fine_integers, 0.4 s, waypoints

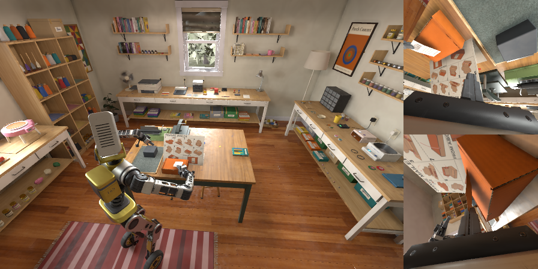R 504 -75 108, 27 95 -18, -20 -12 -97, 0. L 474 211 256, 55 -15 -82, 27 96 0, 0. Base. Camera -264 -918 1234, 66 49 -56, 60 -80 0
50426,-7472,10805,-17060,3790,-845,13,47359,21116,25637,3413,25151,-1107,0,0,0,0

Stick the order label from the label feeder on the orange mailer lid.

51358,-5153,11721,-16843,3838,-1204,19,50861,13534,21828,4381,25112,-1371,355,10,-1,-2
